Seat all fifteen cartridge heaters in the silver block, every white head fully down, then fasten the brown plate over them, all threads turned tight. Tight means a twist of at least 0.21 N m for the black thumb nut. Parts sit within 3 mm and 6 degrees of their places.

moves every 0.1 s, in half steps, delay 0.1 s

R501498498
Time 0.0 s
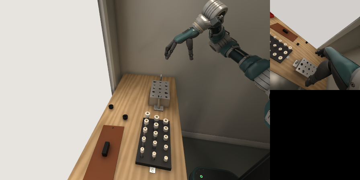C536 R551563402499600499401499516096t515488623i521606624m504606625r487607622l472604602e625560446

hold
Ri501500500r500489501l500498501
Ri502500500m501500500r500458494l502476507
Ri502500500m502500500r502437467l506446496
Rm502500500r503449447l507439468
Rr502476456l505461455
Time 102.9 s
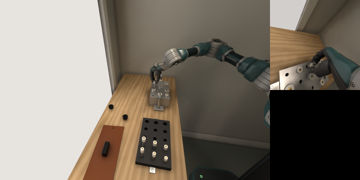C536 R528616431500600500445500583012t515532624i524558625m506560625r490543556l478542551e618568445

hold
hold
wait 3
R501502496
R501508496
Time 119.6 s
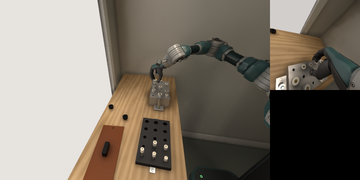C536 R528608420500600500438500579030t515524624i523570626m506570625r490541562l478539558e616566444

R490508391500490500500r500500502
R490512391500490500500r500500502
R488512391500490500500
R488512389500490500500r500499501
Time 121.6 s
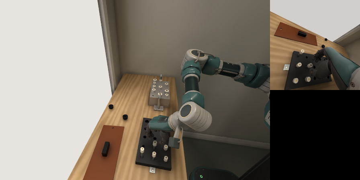C536 R516624328500600500419500559030t515524624i523570626m506570625r490540566l479539560e566566390

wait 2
R502506499t500504500i500494500m500495500
R500516500
R500526500i500494500m500495500
R501530498t500503501i500494500m500495500
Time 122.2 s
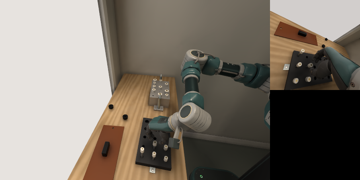C536 R516626328500600500419500559024t515527624i523566626m506566625r490540566l479539560e566567390

R501526498i500494500m500495500
R501516498t500504500i500494500m500495500
Rt500506500i500494500m500495500
R503502497t500506500i500494500m500495500
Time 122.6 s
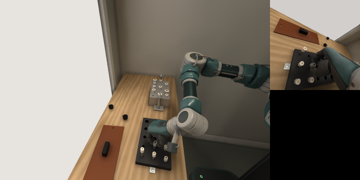C536 R516632328500600500420500559013t515531625i524558626m506560625r490540566l479539560e565570390

Rt500501500i500496500m500499500
Rt500506498i499497498m500498498l500500499
Rt501512496i499495497m500495497r500500497l500500497
Rt501516495i498494497m499494497l501500497
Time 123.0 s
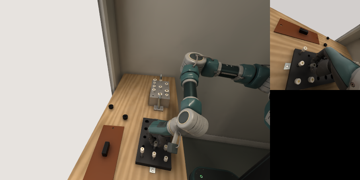C536 R516632328500600500419500559010t515531625i524555626m506558625r490540566l479539560e565570390

Rr500500497
Ri498492497m499492497r500500497l501501497
hold
R502496499r500500497
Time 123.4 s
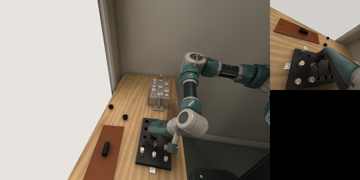C536 R516632328500600500419500559008t515534624i523556625m505558625r490540562l479539556e565570390

R502494499r500501497l500500498
R501484498
R501472498i499493498r500501497l500500498
R502454499
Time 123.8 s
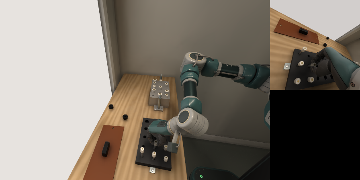C536 R516629328500600500419500559008t515533624i523555625m505558625r490541558l479540553e565568390

R504440507500502500500
R511430530500506500500r500501499l500501499
R518430555500508500500
R525442576500508500500
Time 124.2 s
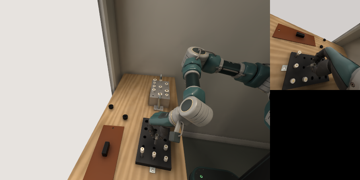C536 R517618331500600500421500561008t515533624i524554625m505558625r490541557l479540552e567562393

R529460589500508500500r499502499l500501499
R531474597500508500500
R532484599502508499500
R534488599502508499500
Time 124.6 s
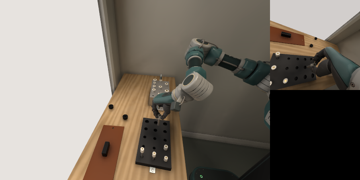C536 R524609353500600499425500566008t515533624i524554625m505558625r490543556l478542551e579558414

R533490597502508499500
R533490597499508498500
R532490599499510498500
R532490599502510499500
